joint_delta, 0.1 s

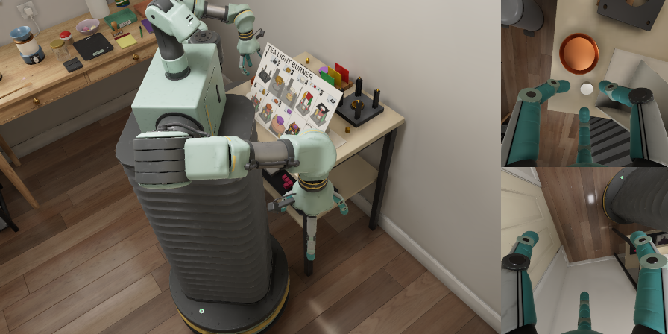R joints -17 137 15 115 -72 78 98, 389 -346 392, 0 0 -100, 0 100 0, 142, tips 0 -82 147, 71 41 147, -71 41 147. L joints 90 128 -112 116 -121 79 -37, 104 595 125, 7 -1 -100, 100 -6 7, 51, tips 0 33 147, 29 -17 147, -29 -17 147. Torso joints 446. Base. Camera 405 -907 1235, -16 64 -75, 99 13 -10

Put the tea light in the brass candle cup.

R496500501501499497503500 L564551397563426468660499t500499500i500500500m500500500 T502 B500500500
